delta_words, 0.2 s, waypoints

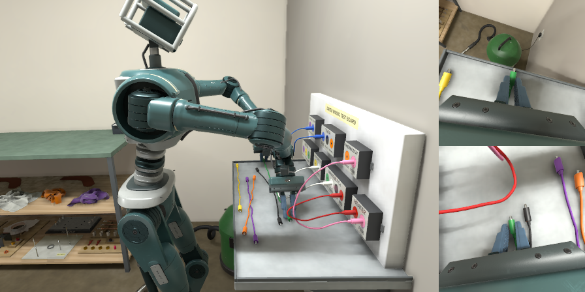R 207 491 834, 1 85 -52, -100 0 -1, 16. L 198 478 1339, 0 85 53, 100 -1 1, 11. Base. Camera 507, -1 29 96, 100 4 0

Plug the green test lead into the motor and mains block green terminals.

R left 3 down 3 away 2 tipaway 0 close 16 L right 0 close 11 B500500500
